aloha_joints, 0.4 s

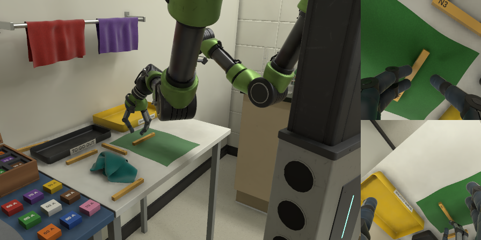R joints -5 16 104 -9 -72 -163, 642 -185 202, 16 6 -98, -97 20 -15, 126, tips 0 -75 146, 12 74 147, -12 74 147. L joints -22 23 72 -36 -78 -112, 620 69 56, 0 -1 -100, 73 69 0, 26, tips 0 22 146, 12 -21 147, -12 -21 147. Torso joints 732. Base. Camera -380 614 549, 74 -56 -37, -60 -80 2
[-0.388, 0.397, 1.249, -0.637, -1.358, -1.949, 0.21, 0.000, 0.022, 0.146, 0.012, -0.021, 0.147, -0.012, -0.021, 0.147, -0.084, 0.280, 1.815, -0.156, -1.253, -2.843, 1.00, 0.000, -0.075, 0.146, 0.012, 0.074, 0.147, -0.012, 0.074, 0.147, 0.732, 0.000, 0.000, 0.000]

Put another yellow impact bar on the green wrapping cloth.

[-0.342, 0.417, 1.223, -0.691, -1.524, -1.732, 0.21, 0.000, 0.022, 0.146, 0.012, -0.021, 0.147, -0.012, -0.022, 0.147, -0.084, 0.280, 1.815, -0.156, -1.254, -2.843, 1.00, 0.000, -0.075, 0.146, 0.012, 0.074, 0.147, -0.012, 0.074, 0.147, 0.732, 0.000, 0.000, 0.000]
